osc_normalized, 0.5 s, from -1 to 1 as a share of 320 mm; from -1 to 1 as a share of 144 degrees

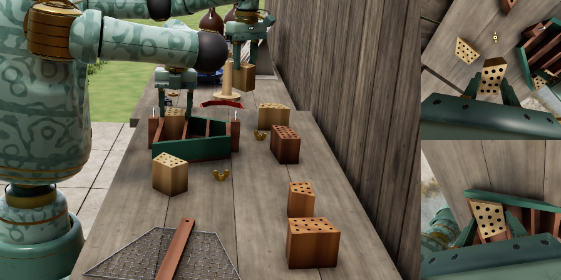R 389 59 77, 0 1 -100, 96 -28 0, 62. L 597 102 196, 1 -1 -100, -97 -24 0, 42. Base. Camera 65 -1386 518, 27 91 -33, 96 -27 4

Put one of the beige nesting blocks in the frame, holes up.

[0.001, -0.006, 0.104, -0.004, 0.001, 0.000, -0.07, 0.000, 0.000, 0.000, 0.000, 0.000, 0.000, 0.42, 0.000, 0.000, 0.000]
